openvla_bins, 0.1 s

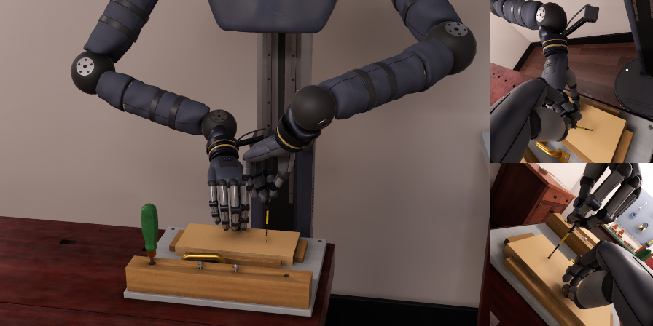R -10 116 1421, 7 100 -3, 14 -4 -99, 1, tips 14 40 124, 21 55 125, 4 55 125, -12 56 122, -27 58 110. L 52 56 1356, 0 92 39, 66 29 -69, 0, tips 14 -51 121, 22 -52 125, 5 -53 124, -11 -45 119, -28 -51 110. Base. Camera 652, -1 -93 -36

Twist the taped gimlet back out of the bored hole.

128 128 128 128 128 128 46 128 128 128 128 128 128 128 128 128 128 128 128 128 128 128 126 127 129 128 92 112 1 127 133 131 128 125 130 128 127 129 128 127 128 128 128 128 128 128 128
